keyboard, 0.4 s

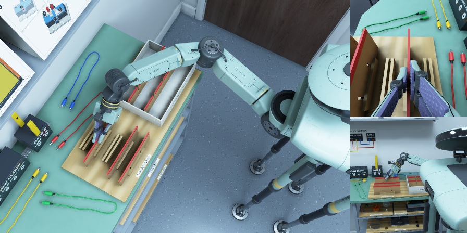R -214 1401 479, -31 76 -57, -88 0 47, 4. Base. Camera 1489, 5 93 38, 100 -5 0

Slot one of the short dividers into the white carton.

> r10 x4
